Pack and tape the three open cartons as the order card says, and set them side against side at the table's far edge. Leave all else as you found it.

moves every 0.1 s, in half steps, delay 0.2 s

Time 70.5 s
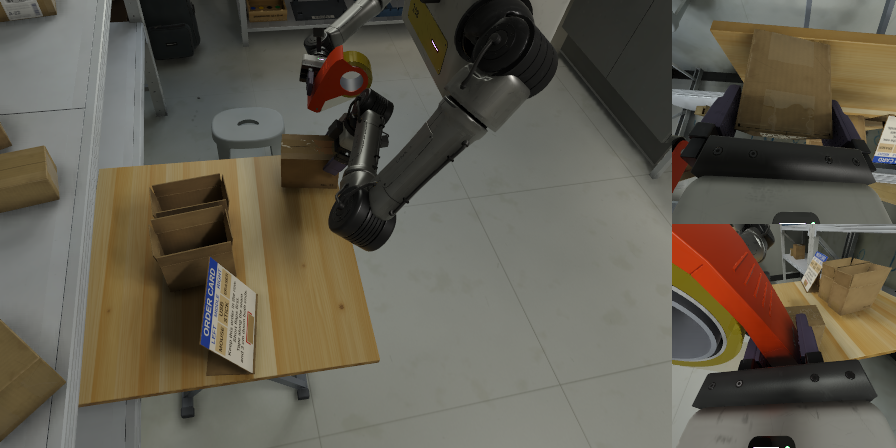C553 R506699504500498400401487500030e560671604 L514725472450587498504500400093e529684392

L500500500501500498496
hold
hold
hold
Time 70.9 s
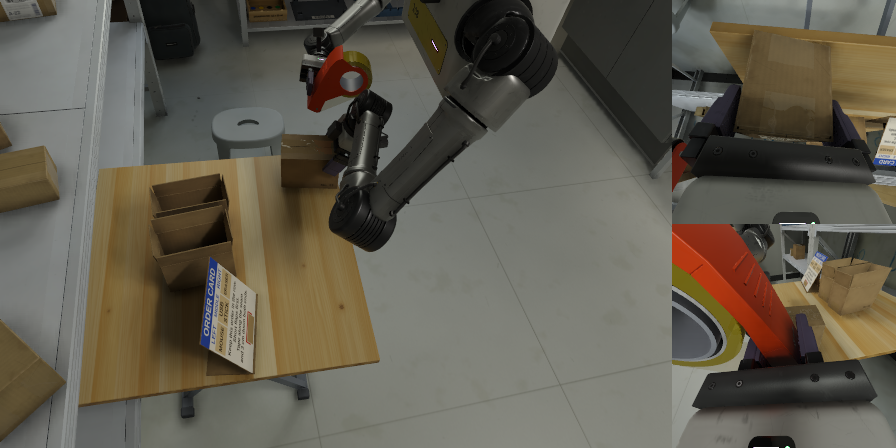C553 R506699504500498400401487500030e560671604 L514726472451587498504500400093e529684392

L500500500499500502497
hold
L500500500500500500497
hold
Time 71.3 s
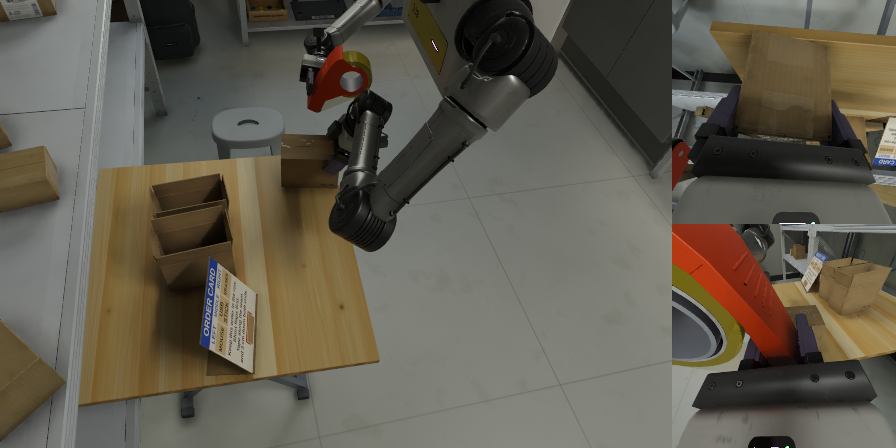C553 R506699504500498400401487500030e560671604 L514725472450587498504500400087e529684392

hold
L500500500500500500496
L500500500500500500508
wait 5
R488498505499500484500 L488494501
R476500508500500469500 L471490499
R469500509503500463500 L436492490500496500500e475478492
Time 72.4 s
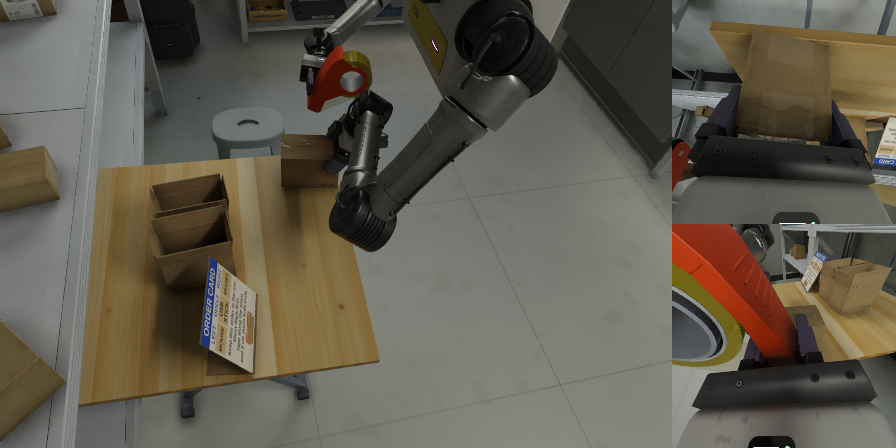C553 R506699504500498400401487500030e560671604 L514726472450587498504500400086e529684392

R469500509503500463500 L408496478500490500500e470470485
R470500510502500465500 L396496472502488501500e471470483
R473500509502498465500e482500500 L397496472502490501500e473472486
R473500509503500463500 L399496473500490500500e474472494
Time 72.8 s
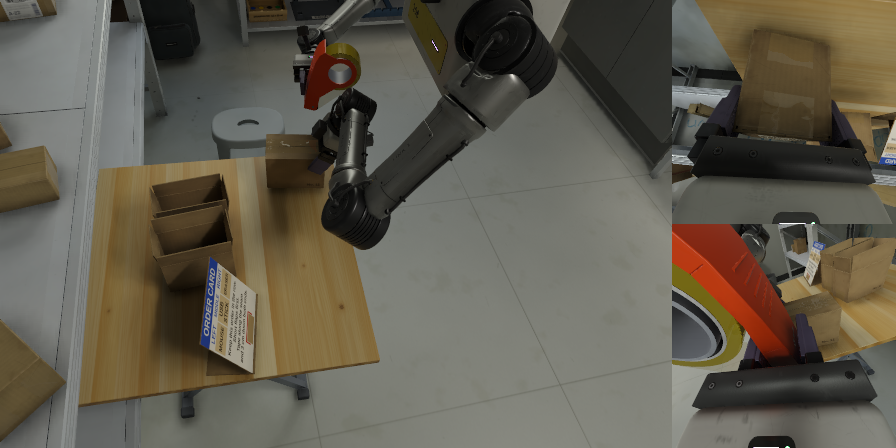C553 R500699506499500400401512501030e554669606 L502724470451587496507500400086e525679390

R473500509503500463500e483500498 L397498472499490502500e474472498
R470500510502500465500e486502497 L396498476499490502500e472474502
R470500510502500465500e483500498 L396498479e471476508
R472498511502500465500e481500497 L396498479500496500500e472476511
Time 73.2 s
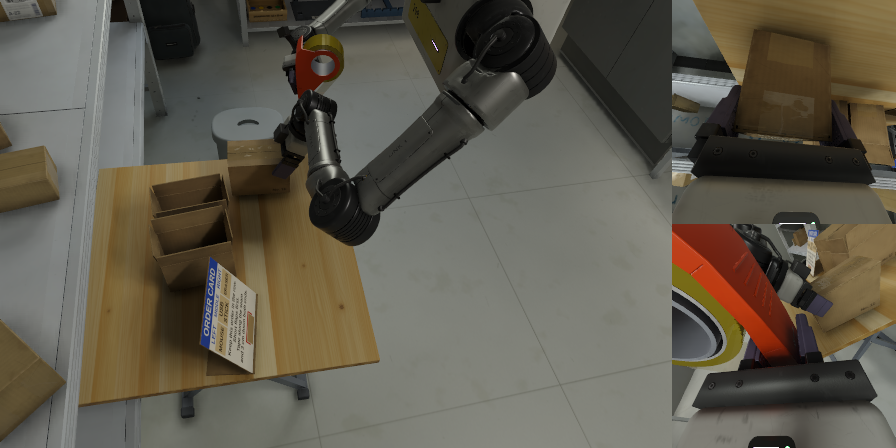C553 R494699508500502400408538500030e550669606 L479724464451587493515500401086e519673388

R472500511502500465500e484502496 L396500479e472476515
R473500509502500465500e479500496 L395502481e471476521
R473500509502500465500 L395502481e470476528
R470500510502500465500e479496498 L397502481e470476532
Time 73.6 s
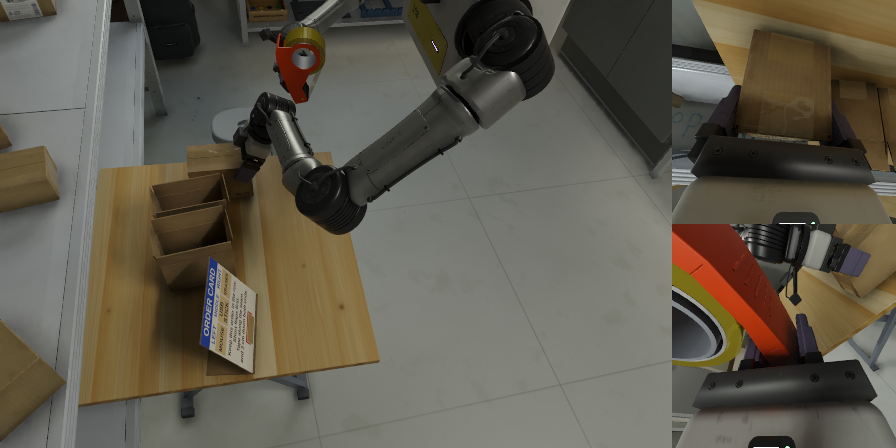C553 R488699510501503400421561501030e546669606 L457724459452587491519500402086e513668391

R470500510502500465500e483504494 L396502483e470476541
R473500509502500465500e482500495 L397502481e469476552
R476498508501500467500 L402502481e472476560
R484498505501500480500 L424504486e480482553
